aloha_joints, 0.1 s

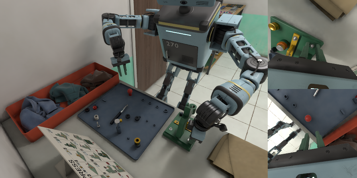R joints 127 45 -104 105 -80 76 0, 500 -196 160, 0 12 -99, 84 -53 -6, 23. L joints 109 41 -96 63 97 -76 -56, 619 335 52, -1 -12 -99, 97 22 -4, 23. Torso joints 411. Base. Camera 1079 383 701, -58 -50 -64, -62 78 -5
[1.900, 0.709, -1.680, 1.094, 1.693, -1.318, -0.985, 0.21, 2.217, 0.784, -1.807, 1.832, -1.404, 1.334, 0.008, 0.21, 0.411, 0.000, 0.000, 0.000]

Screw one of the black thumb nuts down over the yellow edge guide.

[1.960, 0.703, -1.697, 1.088, 1.724, -1.349, -0.977, 0.21, 2.217, 0.784, -1.807, 1.832, -1.404, 1.333, 0.008, 0.21, 0.411, 0.000, 0.000, 0.000]
